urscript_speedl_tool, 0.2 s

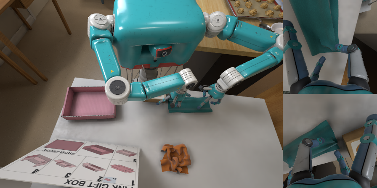R 214 683 323, 0 100 0, -29 0 96, 40, tips 0 -27 123, 96 0 109, 0 26 123, -96 0 109. L 419 684 338, 1 100 0, -63 1 78, 40, tips 0 27 123, 96 0 109, 0 -27 123, -96 0 109. Base. Camera 1488, 4 88 47, 100 -5 0

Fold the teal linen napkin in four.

speedl(in_tool([0.001, 0.000, -0.068, 0.00, 0.00, 0.00]), a=5) # right
rq_move(174) # right
set_thumb([0.000, 0.000, 0.000]) # right
set_index([0.000, 0.000, 0.000]) # right
set_middle([0.000, 0.000, 0.000]) # right
set_ring([0.000, 0.000, 0.000]) # right
speedl(in_tool([0.000, 0.002, -0.068, 0.00, 0.00, 0.00]), a=5) # left
rq_move(173) # left
set_thumb([0.000, 0.000, 0.000]) # left
set_index([0.000, 0.000, 0.000]) # left
set_middle([0.000, 0.000, 0.000]) # left
set_ring([0.000, 0.000, 0.000]) # left
set_base([0.000, 0.000, 0.00])
